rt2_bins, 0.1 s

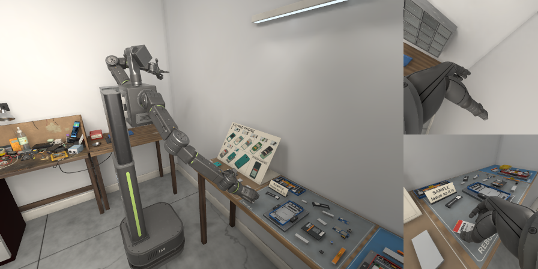R 390 -670 789, 58 27 -77, 42 -91 -1, 23, tips 12 15 104, 13 64 105, 6 36 63, -9 33 56, -18 33 50. L 420 443 1372, 96 17 -22, 23 -92 31, 81, tips 13 10 103, 18 -89 104, 3 -90 105, -11 -90 102, -24 -88 86. Base. Camera -243 -1222 1439, 49 80 -35, 84 -53 -3

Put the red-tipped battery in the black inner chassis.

0 129 129 126 128 128 128 185 129 128 127 128 127 127 128 128 128 128 129 128 128 128 128 128 128 128 128 128 128 0 128 128 128 128 128 128 128 128 128 128 128 128 128 128 128 128 128 128
